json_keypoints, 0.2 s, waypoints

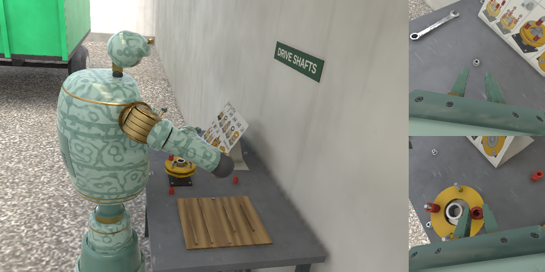R 405 27 142, 43 42 -80, 71 -71 0, 23. L 454 363 113, 67 20 -71, 29 -96 0, 33. Base. Camera -343 -1187 890, 51 76 -40, 85 -51 10
{"right": {"points": [353.3, -24.1, 238.2, 389.3, 42.2, 142.4, 419.8, 11.5, 142.4]}, "left": {"points": [373.3, 338.8, 198.5, 461.8, 337.7, 113.2, 446.6, 388.3, 113.2]}, "base": [0.0, 0.0, 0.000]}

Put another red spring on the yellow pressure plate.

{"right": {"points": [354.0, -24.5, 208.1, 390.4, 40.6, 112.0, 418.4, 13.0, 112.0]}, "left": {"points": [373.0, 339.2, 198.4, 461.6, 337.5, 113.3, 446.7, 388.2, 113.1]}, "base": [0.4, -1.0, 0.000]}
